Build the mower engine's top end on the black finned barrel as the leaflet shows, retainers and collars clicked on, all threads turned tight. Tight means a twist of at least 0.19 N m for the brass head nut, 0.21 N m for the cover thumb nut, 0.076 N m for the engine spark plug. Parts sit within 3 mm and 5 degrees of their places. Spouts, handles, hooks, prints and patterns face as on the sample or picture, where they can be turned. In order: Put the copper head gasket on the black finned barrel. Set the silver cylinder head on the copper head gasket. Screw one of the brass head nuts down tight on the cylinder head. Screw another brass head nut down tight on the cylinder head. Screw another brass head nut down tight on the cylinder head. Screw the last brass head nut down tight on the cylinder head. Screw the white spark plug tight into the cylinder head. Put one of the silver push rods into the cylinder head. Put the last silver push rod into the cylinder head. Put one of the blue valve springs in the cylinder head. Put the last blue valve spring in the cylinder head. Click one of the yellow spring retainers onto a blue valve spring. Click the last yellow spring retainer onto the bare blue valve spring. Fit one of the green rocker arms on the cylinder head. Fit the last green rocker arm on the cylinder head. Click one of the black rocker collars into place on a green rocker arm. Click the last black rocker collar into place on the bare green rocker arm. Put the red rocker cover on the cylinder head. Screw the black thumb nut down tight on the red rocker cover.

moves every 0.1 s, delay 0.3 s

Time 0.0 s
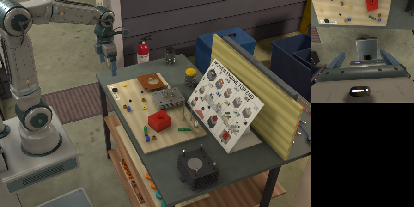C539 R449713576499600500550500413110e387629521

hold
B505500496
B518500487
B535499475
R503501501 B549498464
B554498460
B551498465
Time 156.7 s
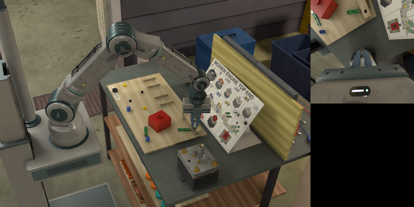C539 R541761540499600501600500508010e472651526

R492496457500458500500
R491501455500459500500
R491508455500462500500
R492519463500474500500
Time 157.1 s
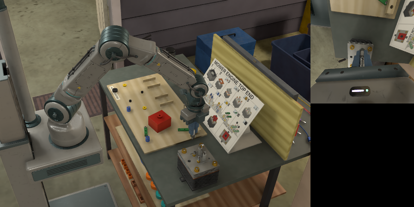C539 R538757523499600501578500562010e467649514

R495525473500486500500e506509486
R497522486e507508494
R499514495
hold
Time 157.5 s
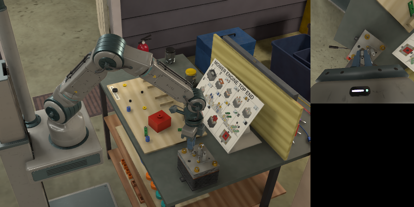C539 R535762507499600501544499590010e465650502

R500502500
hold
hold
R500502501
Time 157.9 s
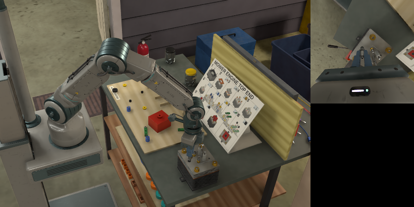C539 R534767505499600501542500591010e467653501

R500505501
R499507500
R500507500
R500508500
R500509500
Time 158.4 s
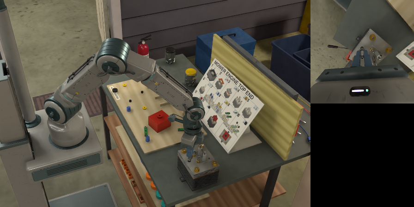C539 R534768505499600501542500591010e467653501

R500506500
hold
hold
hold
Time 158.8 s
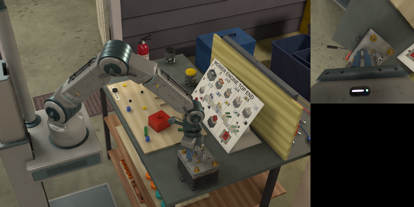C539 R534771505499600501542500591011e469654500

R501500500500524499500
R501500500500549499500
R501500500499564500500
R501500500499565500500
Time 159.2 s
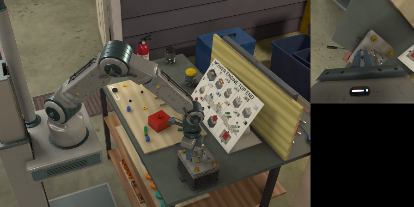C539 R534772505499600501551500586010e469654501

R501500500500565500500
R500500500500565500500
R500500499499565500500
R500500499499565500500
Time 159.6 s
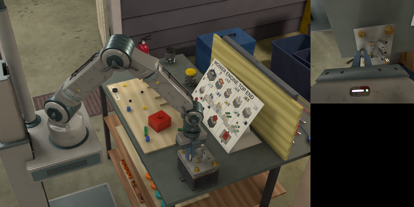C539 R534772505499600501597500526010e471653507

R500499499500564500500
R500499500499564500500
R500499500499564500500
R500499500500565500500
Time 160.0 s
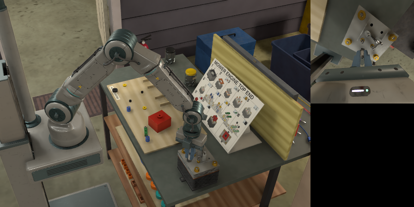C539 R534772505500600501580501440010e472653516

R500499500500565500500
R500499500499565500500
R500499500499564500500
R500499500500564499500
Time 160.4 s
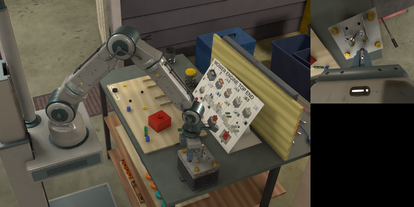C539 R534772505500600501492501400010e474654526

R500499500500564499500e505506526
R500499500499565500500
R500498500499565500500
R500498500499565499500
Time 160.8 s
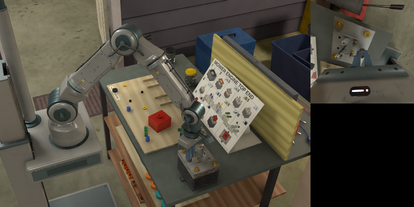C539 R534772505500600501424500434010e476655533

R500498500499564499500
R500498500500564499500
R500498500500565499500
R500498500499565499500
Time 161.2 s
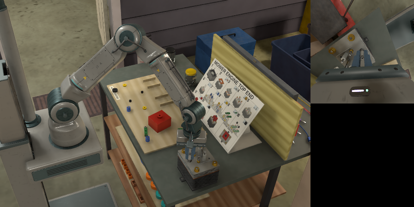C539 R534772505500600500402499519010e478659543

R500498500499565499500
R500498500500565499500
R500498500500565499500
R500498500499560499500
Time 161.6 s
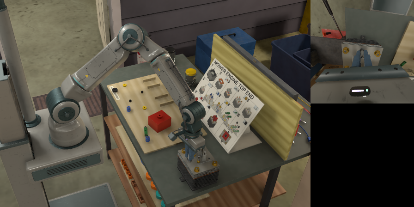C539 R534772505499600500453499588010e480664552

R501497500499539500500
R500497500499517500500
hold
hold
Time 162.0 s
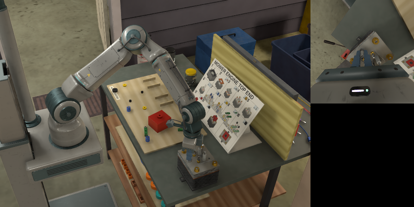C539 R534773505499600501535500594010e482670560

R500498500500499499510
R500498500500499499509
R499499500500495500500
R500501500499475501500e499497496
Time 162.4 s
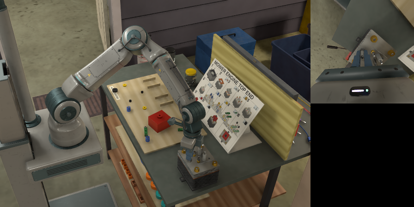C539 R534772505499600501542500591013e483671561

R500501500499452501500
R500500499500438500500
R499499499501436500500
R500500500500436500500
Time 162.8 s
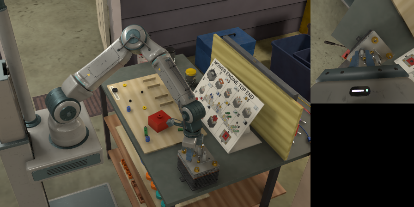C539 R534772505500600500511500599019e482669559

R500500501500435501500
R500500500500435501500
R500500499500435500500e495489480
R500500500500435500500
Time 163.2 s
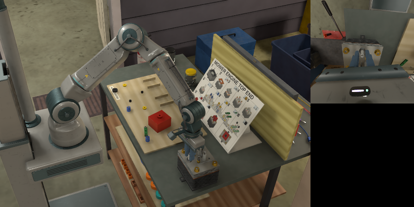C539 R534772505500600500438500578019e480663552

R500500501500435500500
R500500500500436501500
R500500499500436500500
R500500500500435500500
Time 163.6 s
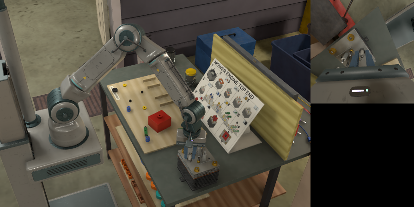C539 R534772505500600500401500488019e477658541

R500499500500435500500
R500500500500436501500
R500500500500436501500
R500500500500435501500
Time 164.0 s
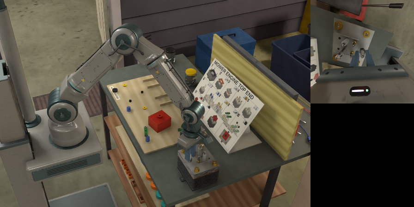C539 R534772505500600500438500422019e476655534

R500500500500435500500
R500500500500436500500
R500500500500436500500
R500500500500435500500
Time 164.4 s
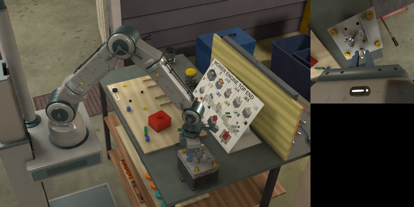C539 R534772505499600500523500403019e474653525

R500500500500435500500
R500500500500436500500e497500481
R500500500500436500500
R500500500500435500500
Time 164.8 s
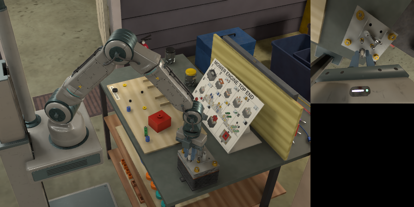C539 R534772505500600500590500457019e472653516

R499500500500435500500
R499500500500436500500
R500500500500440500500
R500501500500460500500
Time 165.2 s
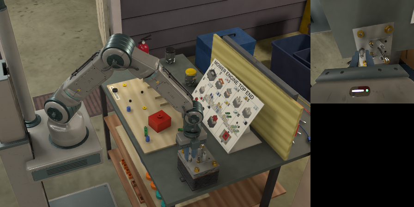C539 R534772505500600500590500544019e471653508

hold
R500500501
hold
hold
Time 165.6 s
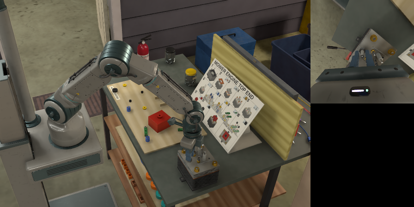C539 R534772505500600500542500591019e469654500

R500500500500500500481
hold
hold
hold
R500500500500513500500
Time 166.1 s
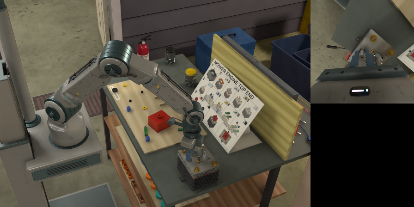C539 R534772505500600500542500591011e469654500

R500500500500537500500
R500500500500557500500
R500500500500564500500
R500500500500564500500
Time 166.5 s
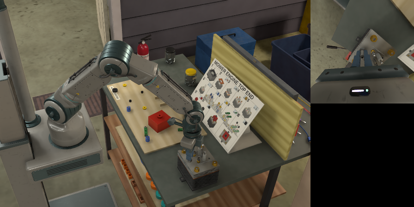C539 R534772505500600500546500589010e469654500

R500500500500564500500
R500500500500565500500
R500500500500565500500
R500500500500565500500e504500524
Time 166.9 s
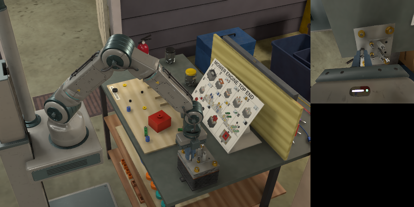C539 R534772505500600500597500526010e471653508

R500500500500564500500
R500499500500564499500
R501499500500565499500
R501499500500565499500
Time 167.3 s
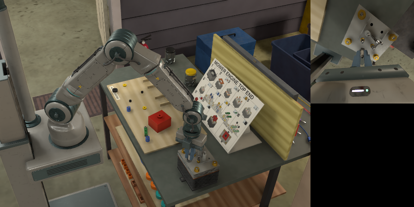C539 R534772505499600500580501441010e472653517

R501499500500565499500
R501499500500564499500
R501499500500564499500
R500499500500565499500
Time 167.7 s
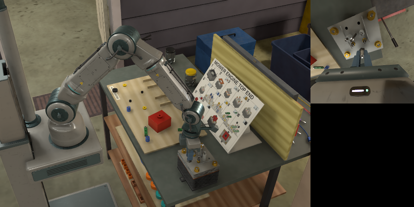C539 R534772505499600500504500400010e474653526

R500499500500565500500
R500499500499565500500
R500499500499564500500e505510527
R500499500499564500500
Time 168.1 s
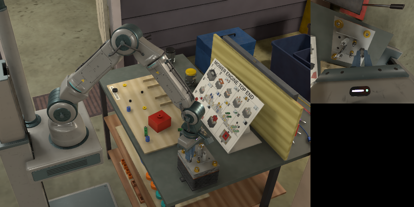C539 R534772505500600501424500435010e476655534

R500499500499564499500
R500499500499565499500
R500499500500565500500
R500499500500565500500
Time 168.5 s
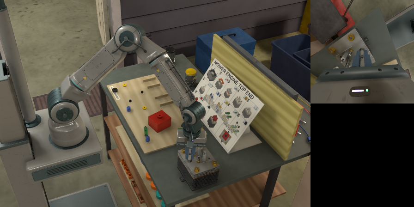C539 R534772505499600501402499518010e478659544

R500499500499564500500
R500499500499564500500
R500499500499565499500
R500499500499552499500e504516519
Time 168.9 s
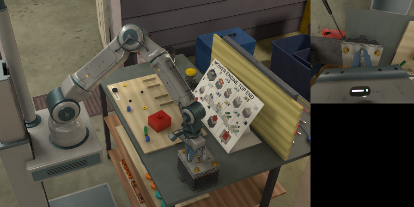C539 R534773505500600501453499588010e480665553

R500498500500528500500
hold
hold
hold
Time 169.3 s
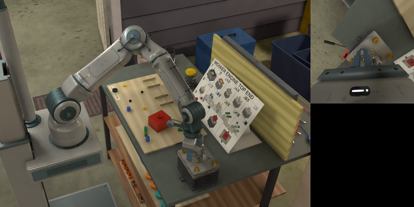C539 R534773505500600501540499592010e483672561

hold
R500498500499500500510
R500498500499500500509
hold
hold
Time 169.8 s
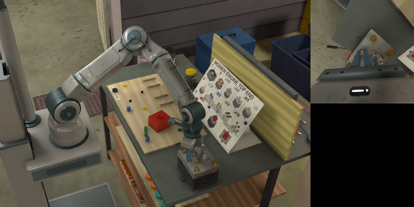C539 R534773505500600501542499591010e483672561

R499501500500496500500
R499501500500475500500
R499500500501452500500
R500500499501438501500
